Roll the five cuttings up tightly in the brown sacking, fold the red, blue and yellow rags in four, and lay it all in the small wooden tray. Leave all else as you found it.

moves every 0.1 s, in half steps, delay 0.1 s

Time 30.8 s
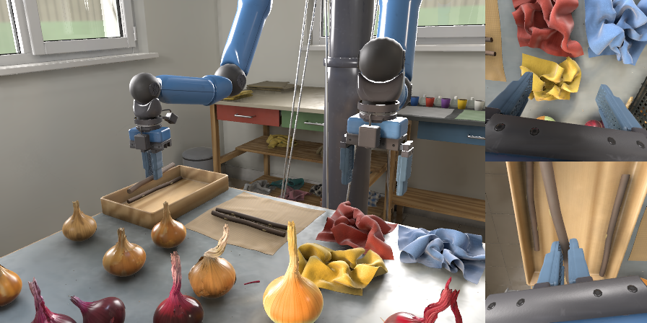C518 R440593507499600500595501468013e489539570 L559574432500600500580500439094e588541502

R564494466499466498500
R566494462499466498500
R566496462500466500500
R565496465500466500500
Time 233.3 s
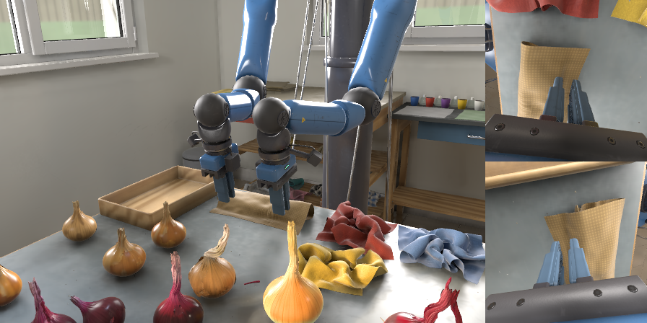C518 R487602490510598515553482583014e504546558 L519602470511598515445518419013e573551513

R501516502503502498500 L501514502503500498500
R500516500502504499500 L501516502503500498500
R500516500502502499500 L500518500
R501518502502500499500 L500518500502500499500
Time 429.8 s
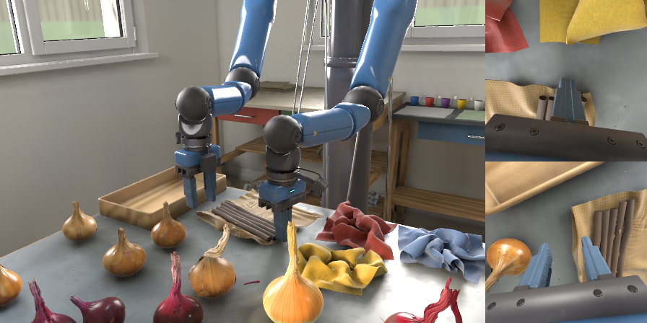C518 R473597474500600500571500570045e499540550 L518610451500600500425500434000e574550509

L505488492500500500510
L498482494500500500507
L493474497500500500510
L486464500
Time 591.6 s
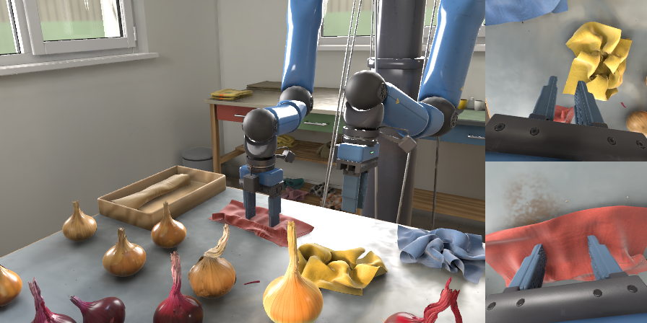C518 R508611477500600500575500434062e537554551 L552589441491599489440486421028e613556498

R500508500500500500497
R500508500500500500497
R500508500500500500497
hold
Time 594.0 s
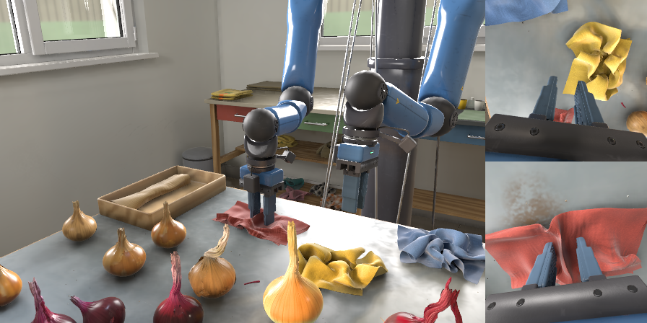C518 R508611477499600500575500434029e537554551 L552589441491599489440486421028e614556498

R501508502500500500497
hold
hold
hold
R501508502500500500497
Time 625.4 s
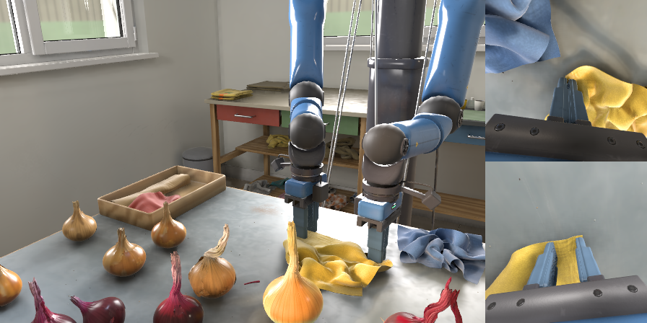C518 R531611460500600500566500576030e542549539 L562611430500600500435500424002e614554491

R500506500500500500495
hold
hold
hold
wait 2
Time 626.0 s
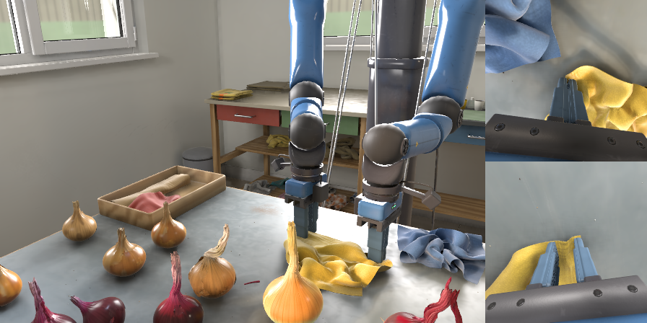C518 R531611459500600500566500576025e542549539 L562611430500600500435500424002e614554491

R501506502500500500494
hold
hold
hold
R501506502502500499494
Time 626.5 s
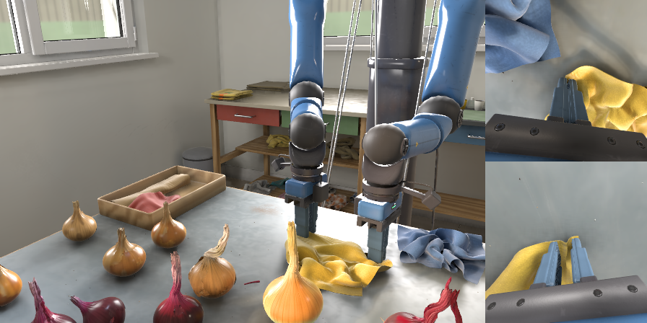C518 R531611459500600500566501576019e542549539 L562611430500600500435500424002e614554491

hold
hold
hold
R501504502500500500496
hold
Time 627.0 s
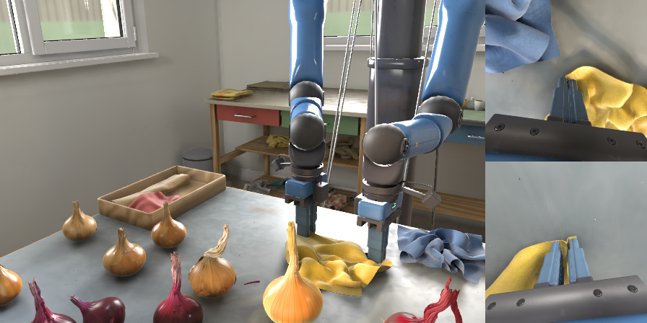C518 R531611459500600500566500575013e542549538 L562611430500600500435500424002e614554491

R501502502500500500497
hold
R501502502500500500497
hold
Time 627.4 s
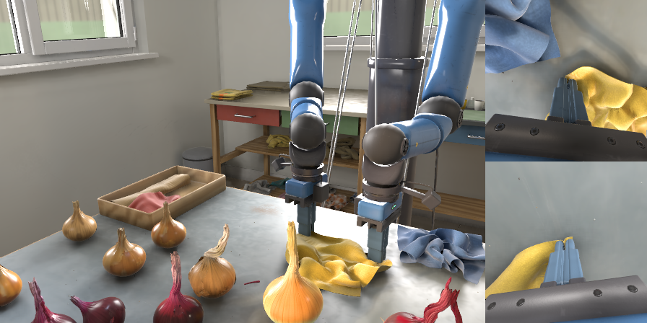C518 R532611459500600500566500575002e543549539 L562611430500600500435500424002e614554491

hold
R501502502502500499504
hold
R501502502500500500500
hold
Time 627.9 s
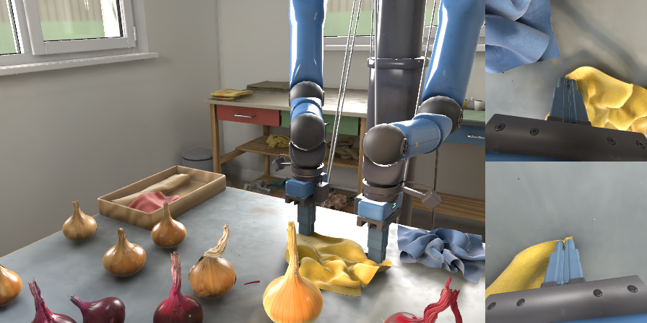C518 R532611460500600500566500575002e543549538 L562611430500600500435500424002e614554491

hold
hold
hold
R497492499498498501500 L502488503498498501500
R496480498497496502500 L504478507497496502500
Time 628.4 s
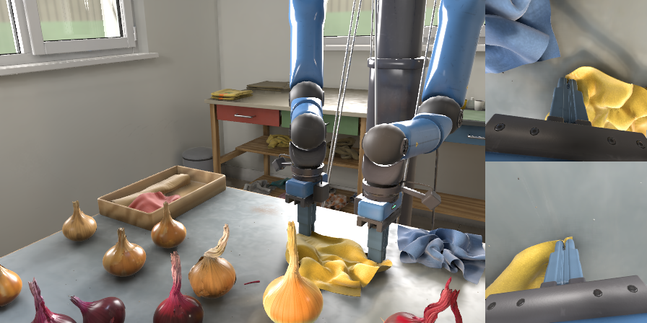C518 R532611460500600500565500576002e543549539 L562611430500600499436499424002e614554491

R493472497495496503500 L504474509496496505500
R493472500495496503500 L502472511496496505500
R493472500496496505500 L502472511497498502500
R491472501496496505500 L501472509497498502500
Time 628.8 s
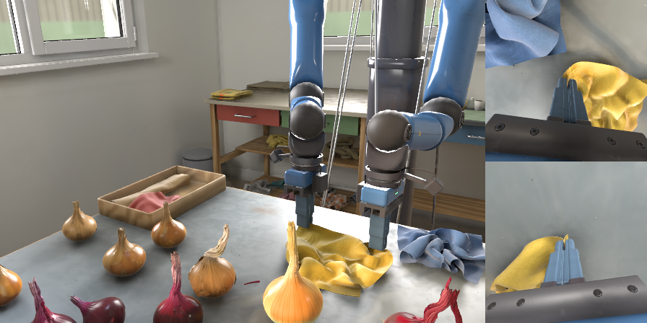C518 R530605459497600496563505578002e543550540 L563605432497600496438495422002e616556494

R492470503497494502500 L498470508495496503500
R493468504495496503500 L499470510495496503500
R493468507493498507500 L498468511493498507500
R492468510491498508500 L495466510489500509500
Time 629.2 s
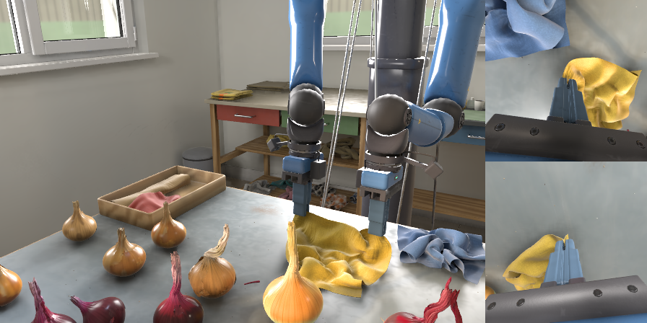C518 R528598460494600492560510579002e543551542 L562598434494600492440490421002e617557497

R490464511489500509500 L493464512488500508500
R489462512488500510500 L491464515488500508500
R486462516488500510500 L488462515489500509500
R486462519488500508500 L486462516488500510500
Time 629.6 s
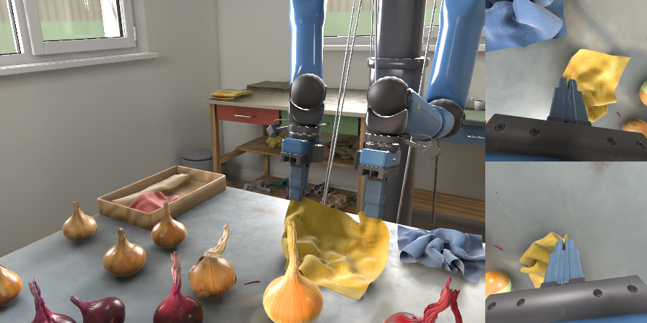C518 R526590462487598483559521578002e544554548 L561590437488598483441479422002e620558501

R484462520488500508500 L485462517488500510500
R482462521489500509500 L485462517489500509500
R483462518488500510500 L485460517489500509500
R483462518488500510500 L482462516488500510500
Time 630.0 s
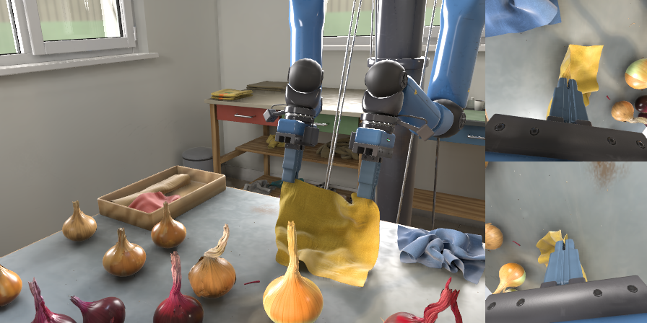C518 R522582467481595474557532576002e544556554 L557582441481595475443468424002e622559505

R483462518489500509500 L482464516487500509500
R482464516489500509500 L484464515488500508500
R481466515489500509500 L484466513489500509500
R482468512489500509500 L483466511489500509500
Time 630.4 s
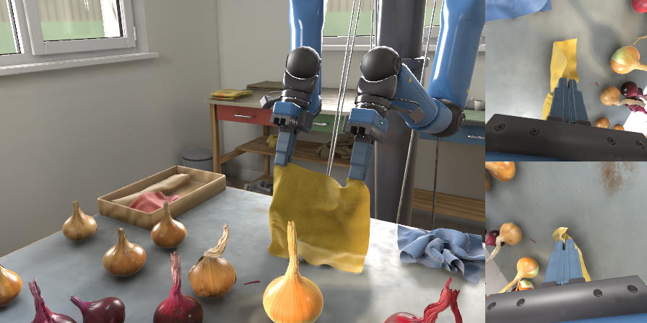C518 R518573471474590466554543572002e545558559 L553573444474590466445457428002e623559507

R480468510489502509500 L480466510489500509500
R480468510488500508500 L480468510489500509500
R478468510487500509500 L482470509488500508500
R478468510489500509500 L479468509488500508500
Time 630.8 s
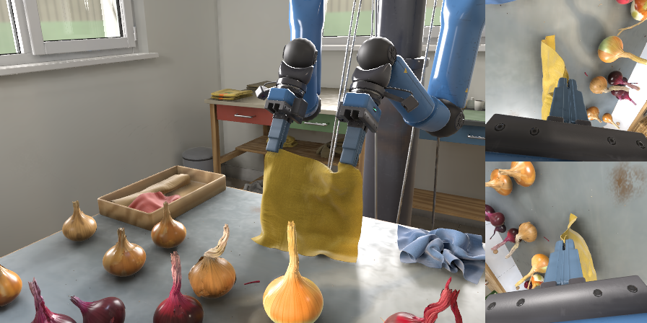C518 R514566473469585458551552568002e545558563 L549566447468585458449448432002e624559509

R478470510489500509500 L478468507489500509500
R477470508489500509500 L478470507489500509500
R477470505489500509500 L477470505489500509500
R475470506489500509500 L476470504488500510500
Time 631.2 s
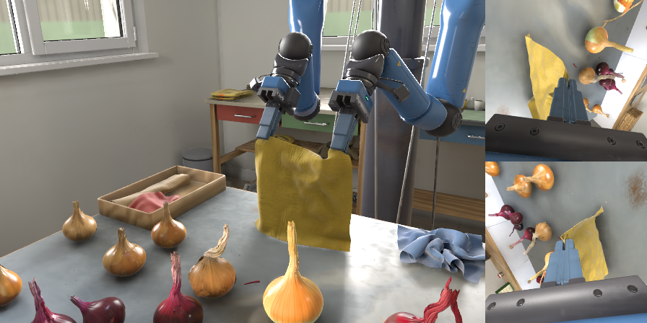C518 R509559475463579451547561563002e545559567 L544559448463579451453439437002e623559509

R475470506487500509500 L475470506488500510500
R474470505487500509500 L477470505488500508500
R474472505489502509500 L476472504488500508500
R474474505491502508500 L475474502489500509500
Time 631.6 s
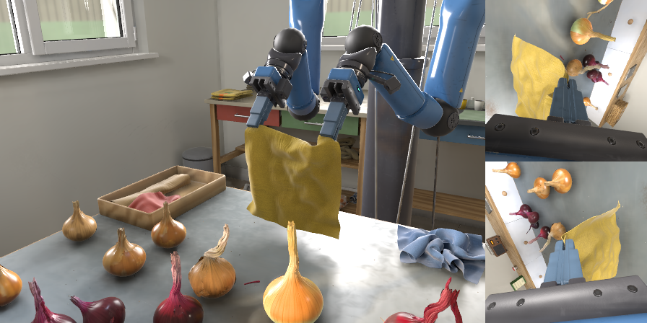C518 R503553476458572444543570557002e545559569 L539553449458572444457430443002e621559509

R484484501493500504500 L484486501
L496496500
hold
hold
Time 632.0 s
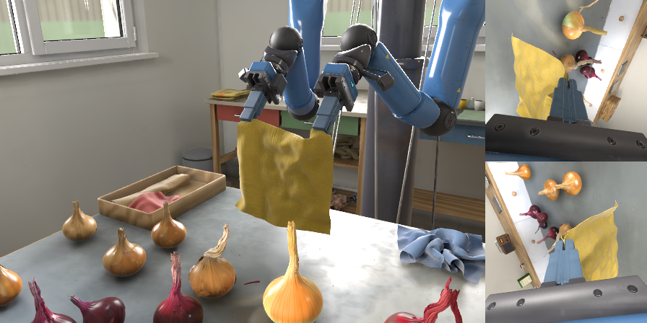C518 R500550476456568442542573554002e545559570 L536550449456568442459427445002e620559509

hold
hold
R501500502
hold
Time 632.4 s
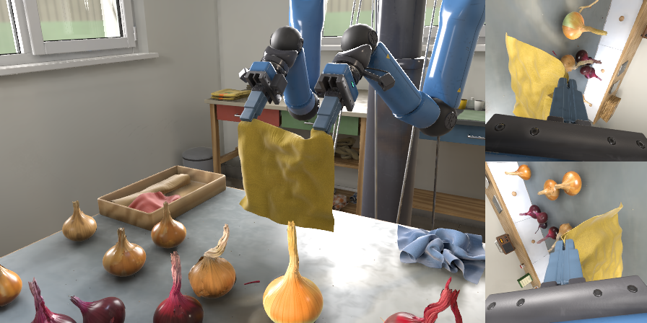C518 R500550476456568442542573554002e545559570 L536550449456568442459427445002e620559509

hold
hold
hold
R500500500
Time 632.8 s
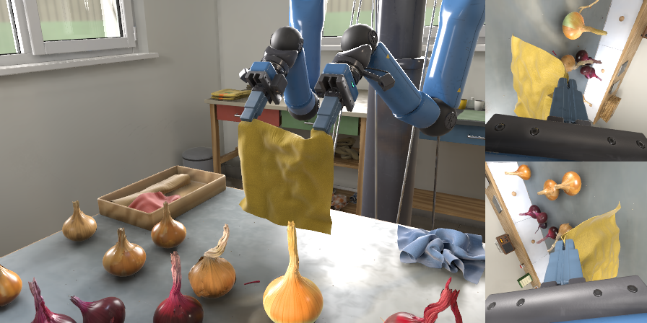C518 R501550476456568442542573554002e545560570 L536550449456568442459427445002e620559509

hold
hold
hold
hold
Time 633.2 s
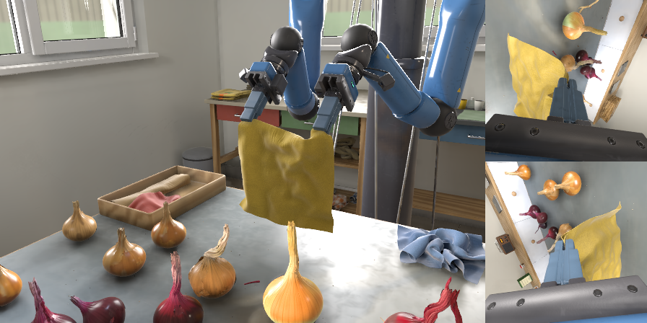C518 R500550476456568442542573554002e545560570 L536550449456568442459427445002e620559509

hold
hold
hold
hold
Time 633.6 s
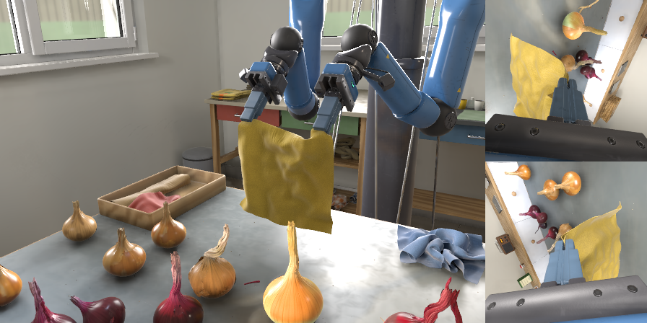C518 R500550476456568442542573554002e545560570 L536550449456568442459427445002e620559509

hold
hold
hold
hold
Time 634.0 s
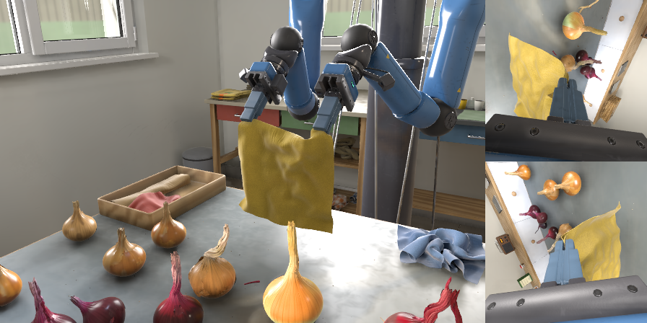C518 R500550476456568442542573554002e545560570 L536550449456568442459427445002e620559509

R499500520497500502500 L499498517497500502500
R496500538494500506500 L497500535493500504500
R495500544493500507500 L498500544492500505500
R495500544493500504500 L498500542493502504500
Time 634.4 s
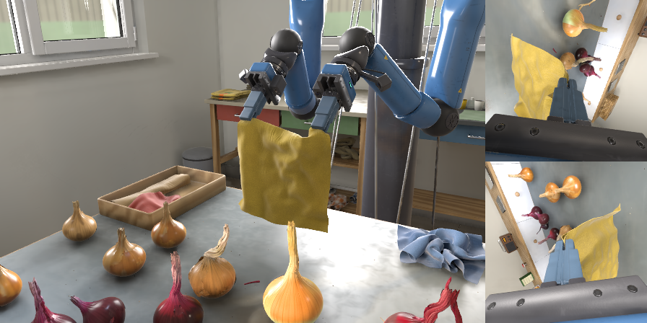C518 R500550481454566440539575552002e547560576 L536550454455565439461424448002e622559511

R495500541493500504500 L499502536494502506500
R497502535494500506500 L498502534494500506500
R497504533494500506500 L499502532493500504500
R499504532493500504500 L502502529493500504500
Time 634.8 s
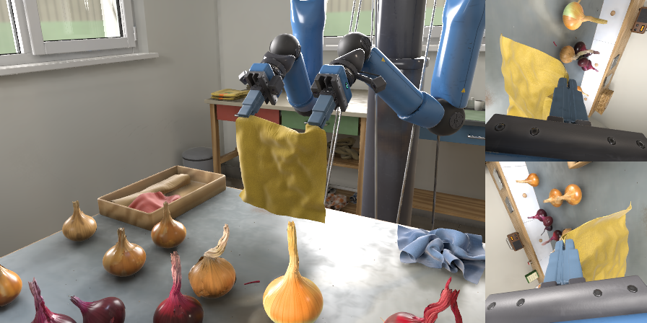C518 R499551490452561437536579549002e551560587 L535551462452561437463420452002e628560514

R501504531493500504500 L504504528494500506500
R501502528493500504500 L505502526494500506500
R504502524495500503500 L505502523495500503500
R505504523 L507504522
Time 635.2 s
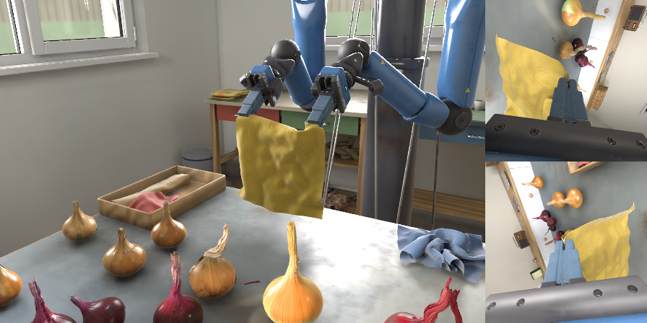C518 R499552497450556434534583545002e556558598 L536551469450556434467417456002e633560516

R506506525499502503500 L507506522
R506506525 L507506522498500501500
R507508522498500501500 L507508522
R506508520 L509508521498500501500
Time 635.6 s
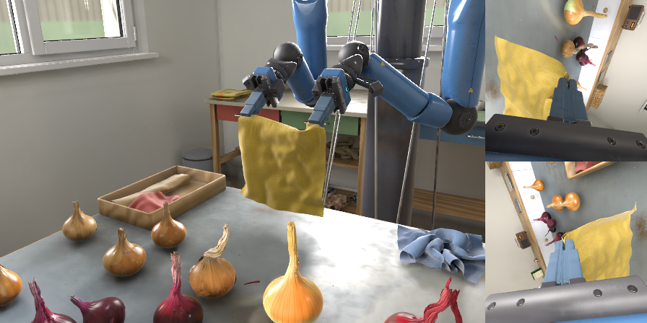C518 R500553502449555434533584544002e559556605 L538553473449554433467416457002e636560516

R505508518498500501500 L508508516
R504510514497500502500 L506510513498500501500
R504510509 L504512509
R503510508 L500512507
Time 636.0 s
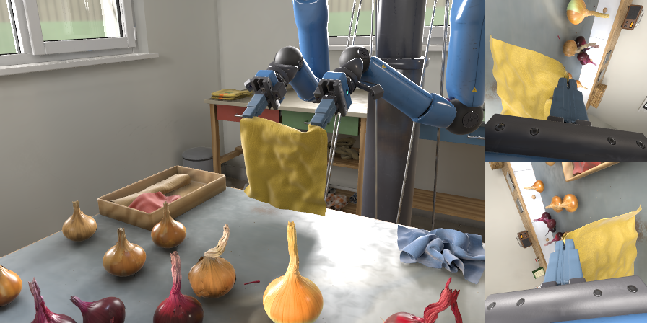C518 R501555506449553433532585542002e563554612 L539555477449553432468415458002e640560516

R498512501503500498500 L497512502502500499500
R495514496507500496500 L495512496505500497500
R491516489506500494500 L491514489508500495500
R489518486506500494500 L489518486508500495500
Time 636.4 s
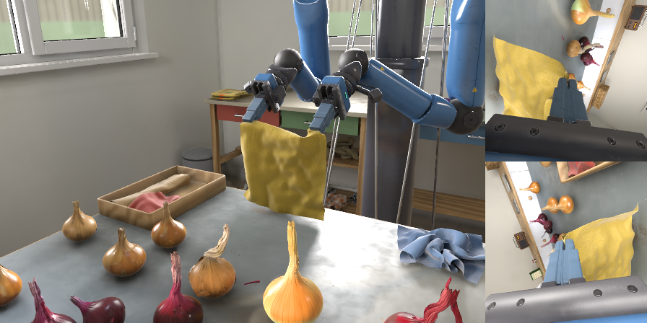C518 R501558506450556434534583545002e563554611 L539558477450556434466417455002e640560516

R487518484508500495500 L487520484507500496500
R487518484508500495500 L487520484507500496500
R487520484510500493500 L489518486509500492500
R489518486510500493500 L490518485509500492500
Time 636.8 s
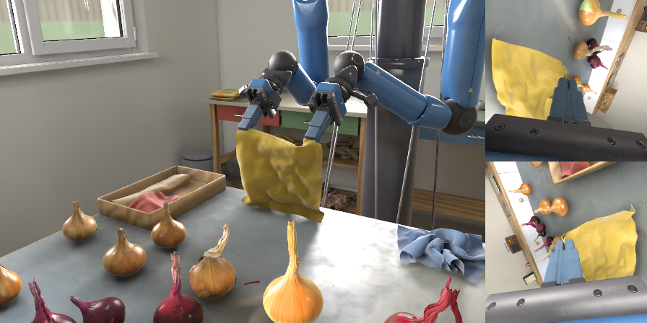C518 R498562502453562438538578550002e561556605 L536562473453562437463421450002e636560516

R493510493506500494500 L493510490507500496500
hold
L501500502
hold
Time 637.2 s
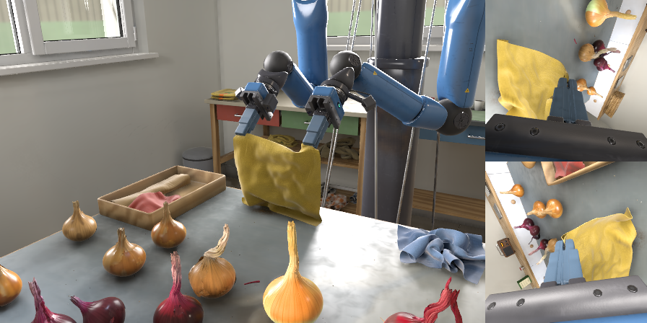C518 R497564500455566440540575553002e559558600 L534564472455566440460425447002e633560516

hold
hold
hold
R495510492505500497500 L493508493505500497500
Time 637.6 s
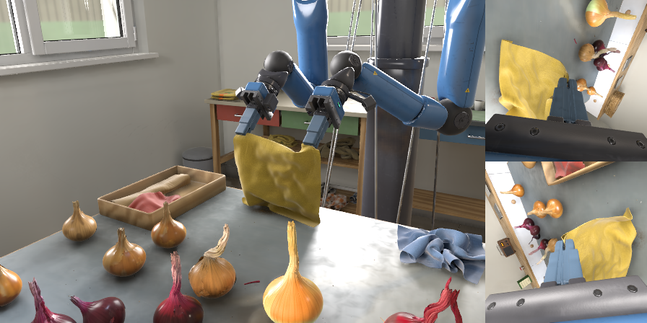C518 R497564501455566440540575552002e559558600 L535564472454566440461425447002e633560516

R489518483510500493500 L487516484509500492500
R485522481512500492500 L485520481511500491500
R484522482512500490500 L485522481512500490500
R485522481512500490500 L485522481512500492500
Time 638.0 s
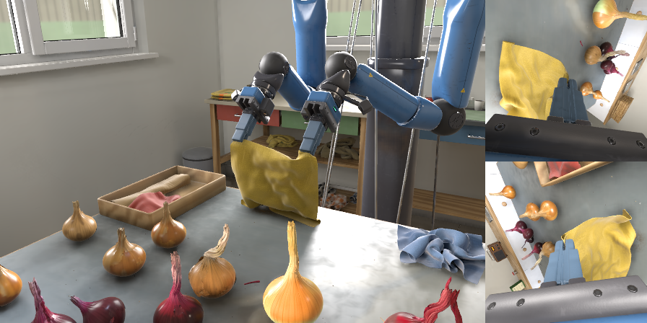C518 R494568497458572445543569558002e555559594 L532568469458572445457431443002e628560515

R485520481511500491500 L485522481512500492500
R485520481512500492500 L485520481511500491500
R485520481512500492500 L485520481511500491500
R485522481512500490500 L485522481513500491500
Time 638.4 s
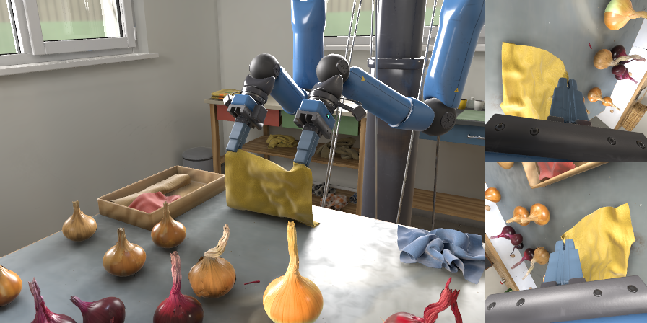C518 R491573493463580452548561563002e550560584 L529573464463579451452439437002e621559512

R485522481512500490500 L485522481513500491500
R485522481512500490500 L485520481512500490500
R485522481512500490500 L485520481512500490500
R485520481513500491500 L485522481512500490500
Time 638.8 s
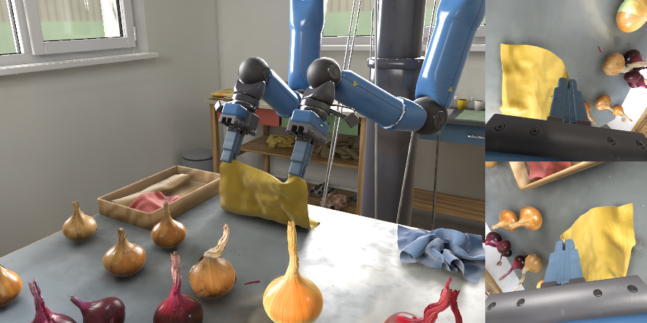C518 R488578488470586460552550569002e545560575 L525578460470586460448449431002e614558509

R485520481513500491500 L485522481512500490500
R485522481512500490500 L485522481513500491500
R485522481512500490500 L487522480513500491500
R487520480512500490500 L485520481512500490500
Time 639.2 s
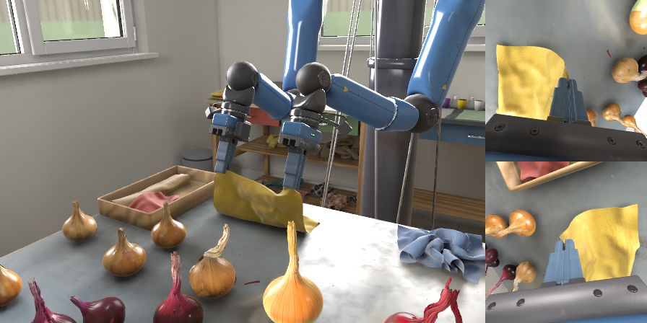C518 R484583484476592469556539573002e539558566 L522583455476592469445461426002e606555504

R486520483512500490500 L486520483512500490500
R486520483512500492500 L486520483512500492500
R486520483510500493500 L486518483510500493500
R486518483507500493500 L486518483507500493500
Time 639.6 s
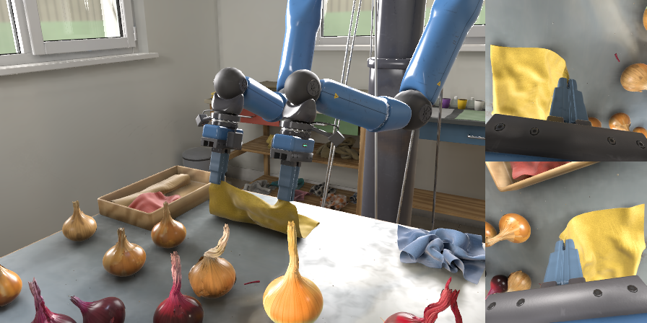C518 R481588480483596478558528576002e533556558 L519588451483596477443472423002e599552499

R487518484507500493500 L487518484507500493500
R487518484508500495500 L487518484508500495500
R487518484510500493500 L487518484510500493500
R487518484510500493500 L487518484510500493500
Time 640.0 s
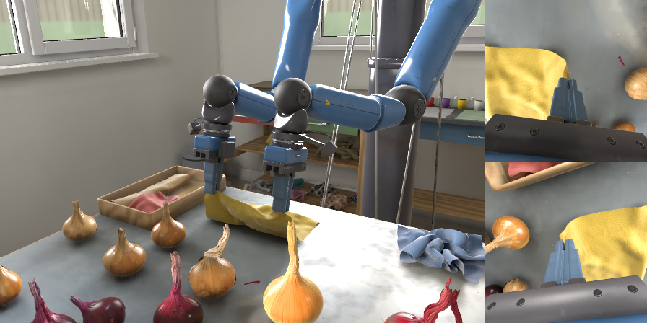C518 R478592476488598484559520578002e529553551 L516592447488598484441480422002e593548495

R489516486507500493500 L490516485508500495500
R495508492 L495510492
hold
L501498502
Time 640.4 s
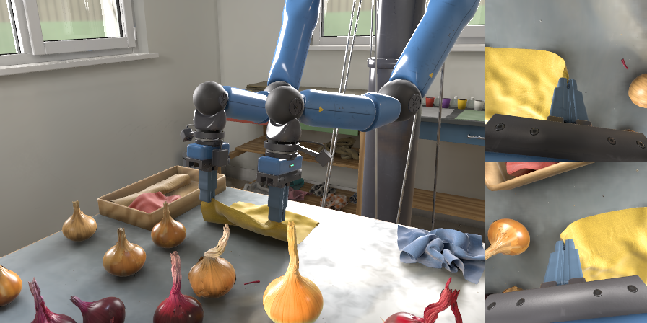C518 R476595473492599489560514579002e525550546 L514595445491599489441486421002e589544490

hold
R500500500
hold
R502498503 L502496503
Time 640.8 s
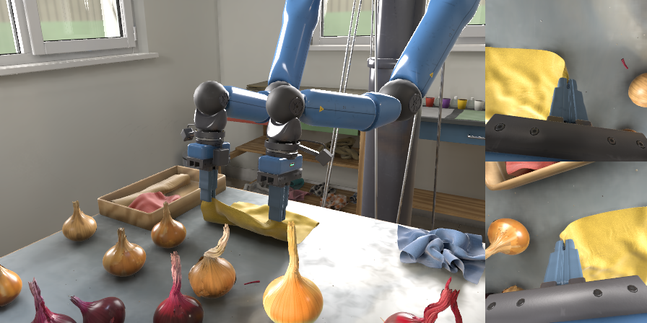C518 R476595473492599489560514579002e525550546 L514595445491599489441485421002e589544491

R509490513 L509490513
R514488522 L514488522
R515488524 L514488522
R513490520 L514492522
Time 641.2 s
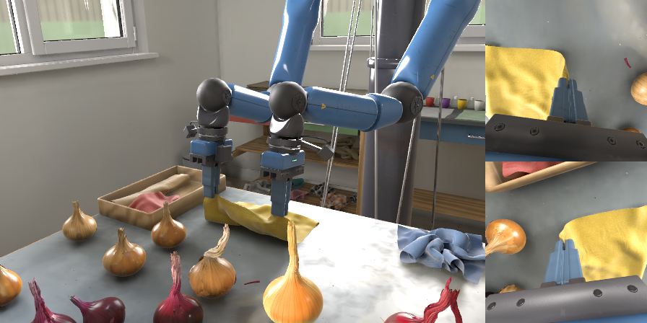C518 R478593477492599488560514579002e526551548 L516593448491599488441485421002e591545492

R513496520 L513496520
R513498520502500499500 L513498520502500499500
R514502522 L514500522
R514502522502500499500 L512502523502500499500
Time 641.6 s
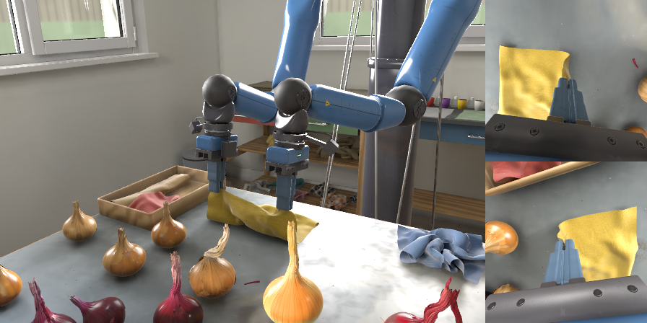C518 R481593481492599489560514579002e529553552 L519592453491599489441486421002e594548495

R512504523502500499500 L514504522502500496500
R512506523503500498500 L514508522
R513508520 L511508521502500499500
R513510520502500499500 L513510520
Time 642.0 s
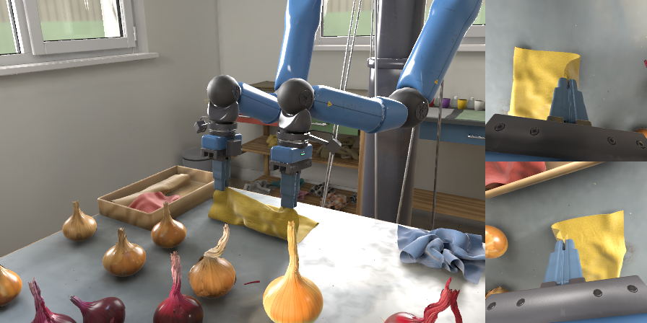C518 R484594486493599490560512579002e531555556 L522594457493599490440488421002e596550497

R512510523502500499500 L514510522503500498500
R513512525503500498500 L515510524
R515514524505500497500 L515514524503500498500
R515516524505500497500 L515518524505502497500
